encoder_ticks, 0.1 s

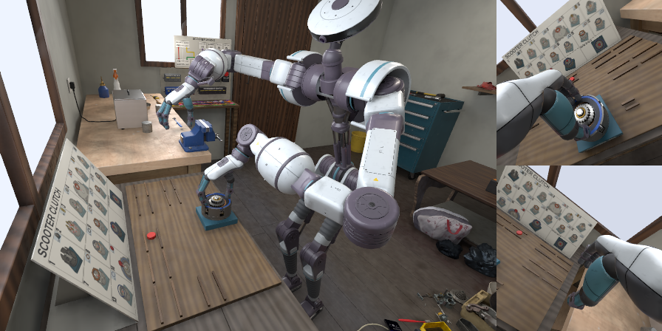R joints 127 81 -103 131 -118 66 -123, 594 -342 287, 1 1 -100, 100 0 1, 80, tips 21 8 153, 30 108 155, 6 108 154. L joints 80 36 -79 128 28 -91 78, 572 -7 110, 0 -1 -100, -99 10 0, 66, tips 21 -14 153, 30 -100 154, 6 -101 154. Torso joints 485. Base. Camera 953 734 647, -51 -74 -44, -84 53 8
3497,2971,871,3542,709,2804,646,80,21,8,153,30,108,155,6,108,154,2960,2459,1151,3505,2364,1007,2940,66,21,-14,153,30,-100,154,6,-101,154,485,0,0,2048

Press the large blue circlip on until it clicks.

3496,2970,870,3540,709,2803,646,80,21,7,153,30,109,155,6,108,154,2952,2459,1146,3498,2355,1016,2939,66,21,-14,153,30,-102,154,6,-101,154,485,0,0,2048
